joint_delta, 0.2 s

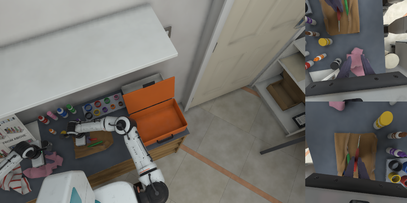R joints 91 -1 -113 69 100 -69 -10, 483 36 36, 0 0 -100, 98 -21 0, 13. L joints 99 52 -109 107 92 -77 -37, 442 249 100, 0 -1 -100, -100 1 0, 38. Torso joints 354. Base. Camera 63 -234 1281, 38 -15 -91, -38 -93 -1

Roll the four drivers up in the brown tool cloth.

R521528492535509505451496 L485448495489493519542499 T499 B500500500
